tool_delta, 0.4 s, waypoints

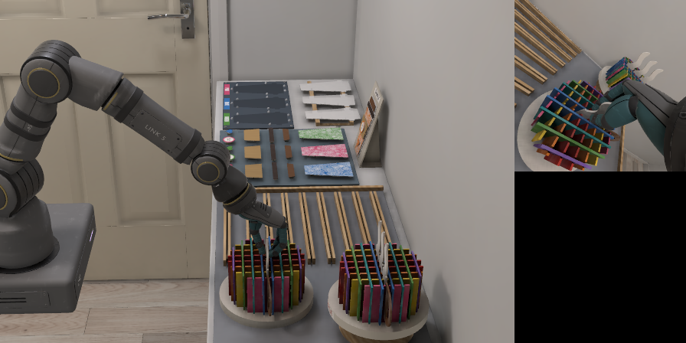R 16 883 1284, -3 100 3, 99 3 -10, 4, tips 11 30 104, 17 49 106, 3 44 105. Base. Camera 1811, 0 49 87, 100 0 0

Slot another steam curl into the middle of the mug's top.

R500500504500500500496t502507498i500496498m501495498 B500500500
